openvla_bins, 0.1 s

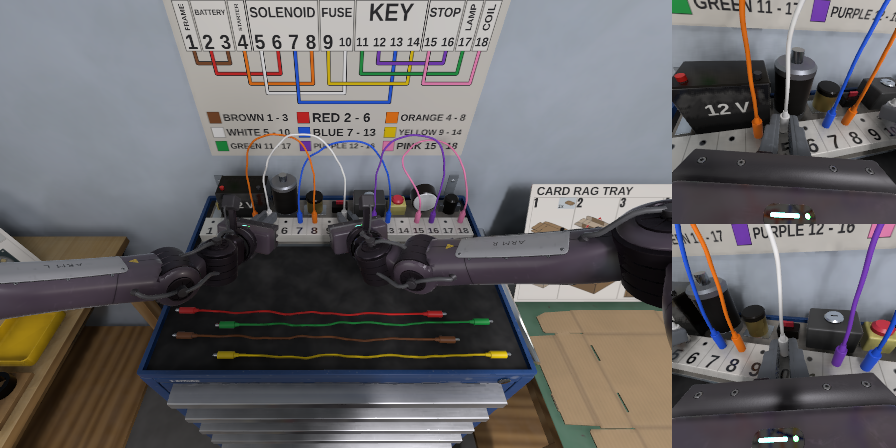R 21 -16 751, -24 -39 89, 97 -19 18, 11. L -154 -16 750, 24 -39 89, 97 18 -18, 11. Base. Head 0 46. Camera 586, 0 -70 -72

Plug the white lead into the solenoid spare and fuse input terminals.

128 130 130 128 128 128 0 128 130 130 128 128 128 0 128 128 128 128 128
